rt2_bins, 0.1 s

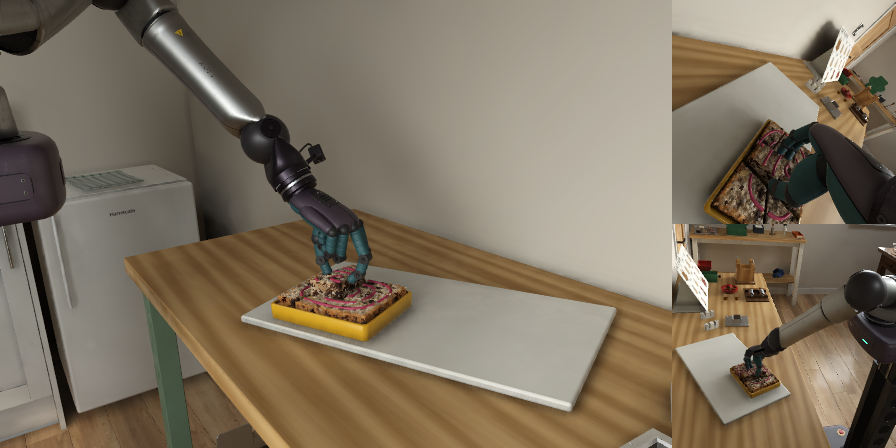R 518 -49 76, 0 0 -100, 44 -90 0, 35, tips 16 21 124, 24 71 126, 7 71 125, -10 43 56, -22 42 51. Camera 72 -752 386, 51 82 -27, 84 -55 -6

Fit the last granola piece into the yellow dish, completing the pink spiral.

0 128 128 126 128 128 128 202 128 128 128 128 128 128 128 128 128 128 128 128 128 128 128
